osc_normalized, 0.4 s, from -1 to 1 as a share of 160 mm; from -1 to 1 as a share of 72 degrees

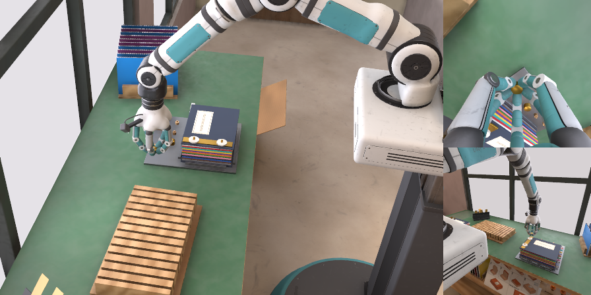R 694 16 59, 0 0 -100, 5 -100 0, 16, tips 0 -17 145, 16 -5 145, 9 13 145, -9 13 145, -16 -5 146. Base. Camera 323 1270 1076, 11 -78 -61, -98 -18 6

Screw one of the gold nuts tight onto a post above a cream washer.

[-0.288, -0.068, 0.211, 0.002, 0.004, 0.544, 0.98, 0.000, 0.000, 0.000, 0.000, 0.000, 0.000, 0.000, 0.000, 0.000, 0.000, 0.000, 0.000, 0.000, 0.000, 0.000, 0.000, 0.000, 0.000]
